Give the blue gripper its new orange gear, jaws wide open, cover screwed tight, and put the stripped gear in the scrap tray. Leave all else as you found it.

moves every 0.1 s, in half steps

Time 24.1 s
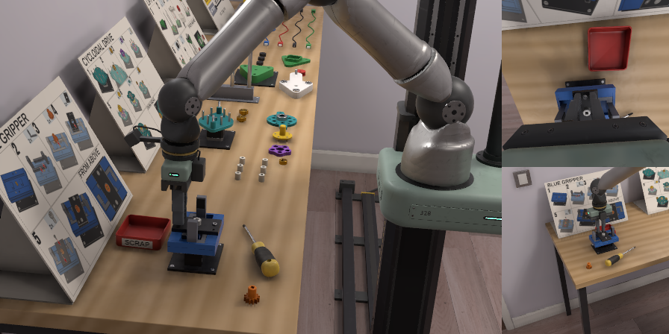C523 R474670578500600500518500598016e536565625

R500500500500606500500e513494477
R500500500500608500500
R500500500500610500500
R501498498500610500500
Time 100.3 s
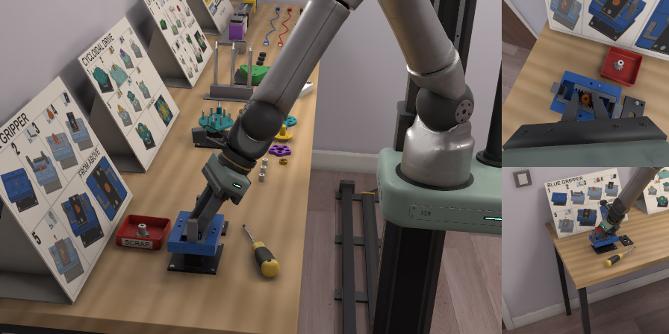C523 R482672576451586484469500595024e560550611

R499474502
R499450504499504497500
R500434517491524490500
R503434527482546480500
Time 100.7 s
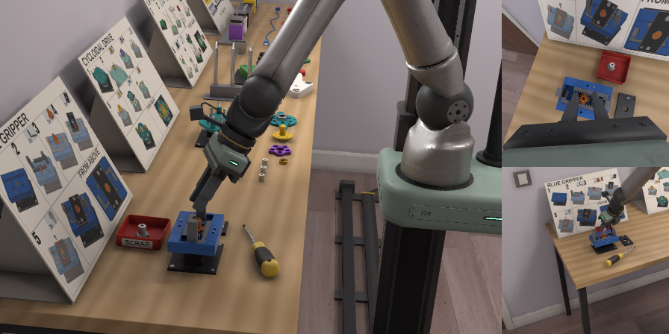C523 R482660579454588486482506598024e560546624

R506452534475562471500
R506478541472572468500
R504496545475580469500
R506508545480582469509
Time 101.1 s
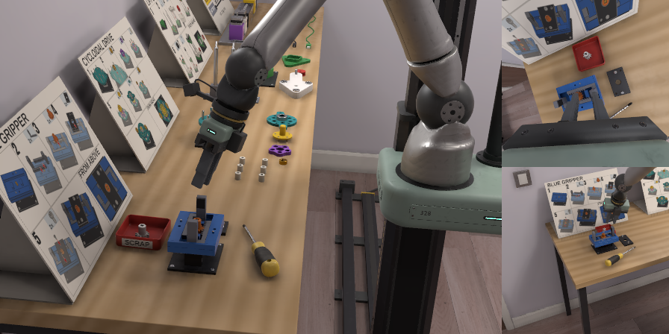C523 R483656588468594491540522589025e561545633

R505518547482582469500
R504524546486582471520
R504532545491582473500
R505542543495580474523
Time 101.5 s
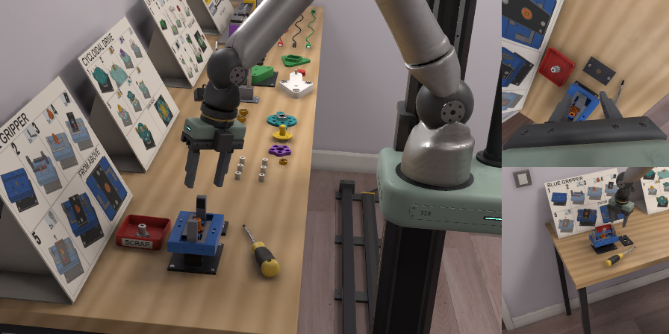C523 R484662598485599496588515545068e557547633

R505554543497578475500
R506564539500574478519
R504568529502558484500
R503566520504538491500
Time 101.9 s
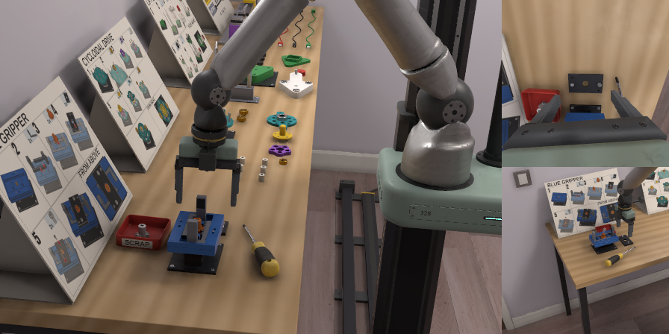C523 R485674605498600499600502501096e548554630

R501552513502520494500
R502536505501508498500
R499518502
R500506500500500500503
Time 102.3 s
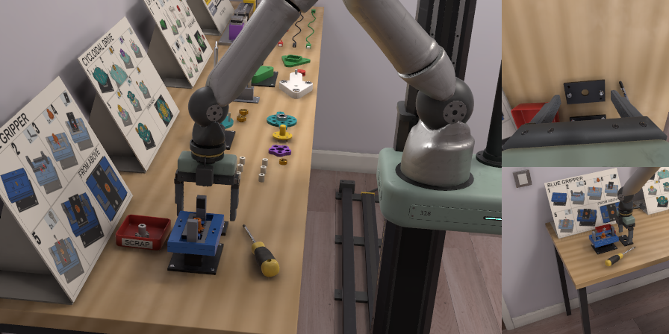C523 R485683607500600500600500491096e543558628

hold
hold
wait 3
R499516497
R499530497
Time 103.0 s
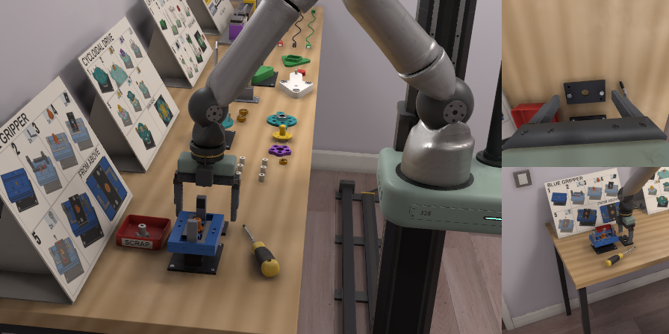C523 R485683607500600500600500491099e542558628

R500532500e482516502
R501522503
R500512500
hold
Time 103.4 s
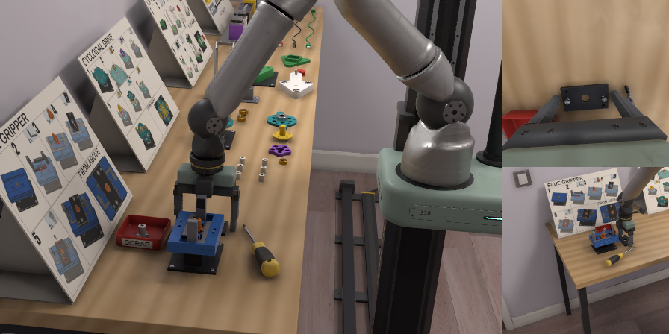C523 R485689607500600500600500491099e539561628

hold
hold
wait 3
R500500500500500500460
R500500500500500500460
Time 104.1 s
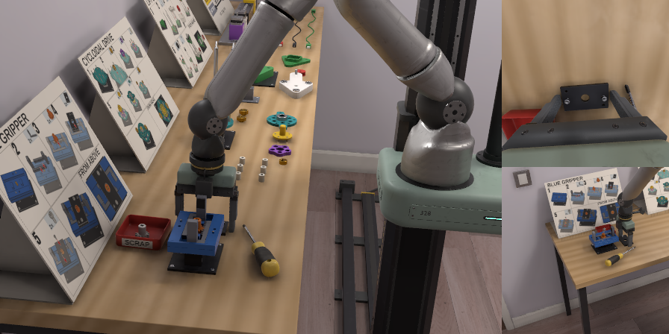C523 R485689606500600500600500491094e539561628

R500500500500500500460
R500500500500500500490
R500490500500500500490
R500470500500500500490
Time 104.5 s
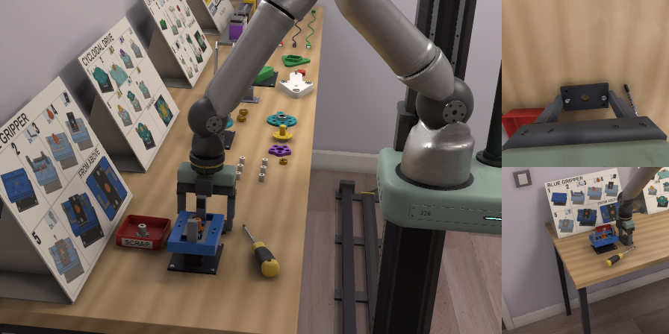C523 R485688606500600500600500491085e540561628

R499444497
R498418493
R499402485
R499400474
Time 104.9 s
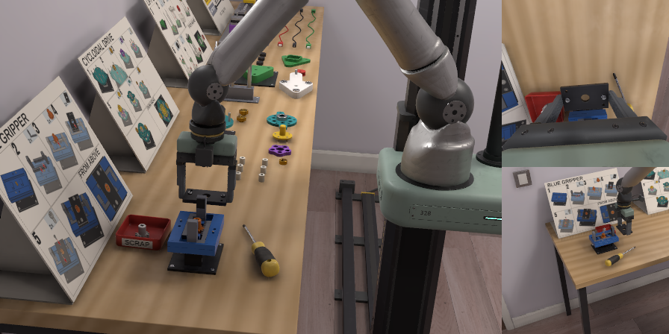C523 R485669604500600500600500491085e548553630

R495412451
R493428429
R492460415
R491496407
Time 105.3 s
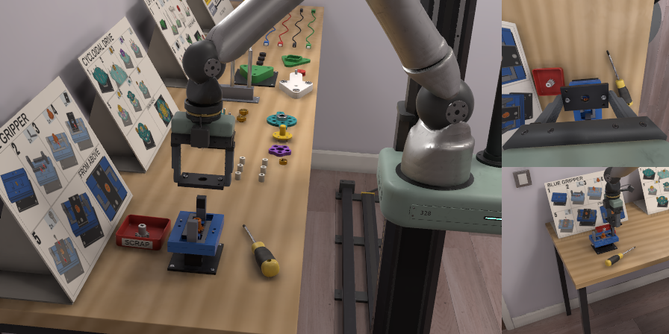C523 R484657588500600500600500491085e553551625

R491526417
R494538442
R497536469
R499530487
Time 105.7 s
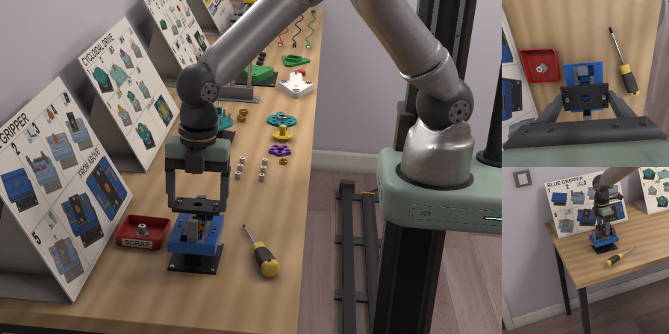C523 R483664577500600500600500491085e548556618

R500518496
hold
hold
R500500500
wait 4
R500508500
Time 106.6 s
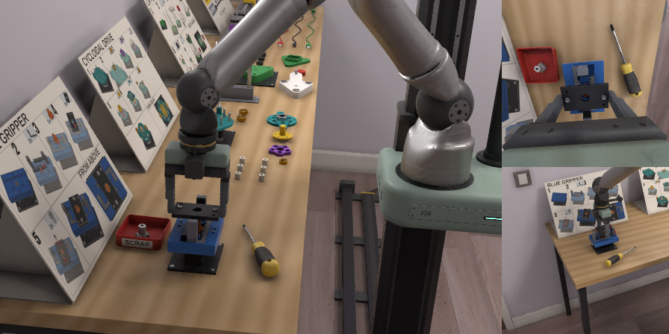C523 R483666577500600500600500491085e547557617

R500516500
R500520500
R500520500
R500520500
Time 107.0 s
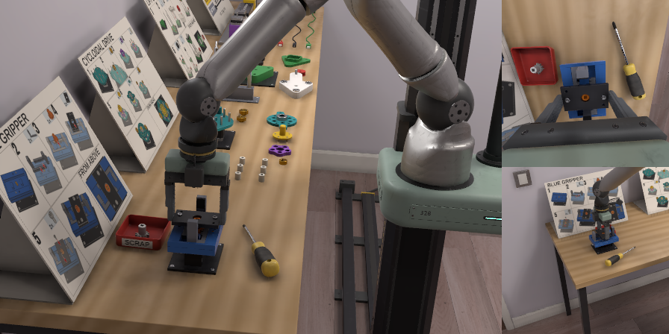C523 R483670577500600500600500491085e545559616

R500520500
R500516500
R500510500
R500504500
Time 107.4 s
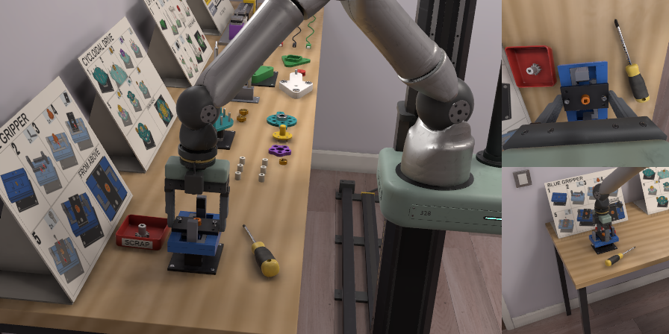C523 R483673577500600500600500491085e544560616

hold
R500502500
hold
R500502500500500500510
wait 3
